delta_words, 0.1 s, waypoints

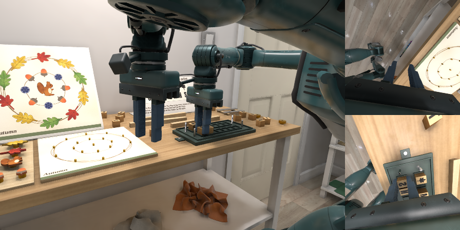R 92 202 637, 0 100 -2, -52 1 86, 23. L -45 142 415, -1 100 0, -80 -1 60, 32. Base. Camera 234, 0 25 97, 100 -2 0

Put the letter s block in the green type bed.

R away 1 tipaway 0 open 15 L right 0 tipaway 0 B499500500
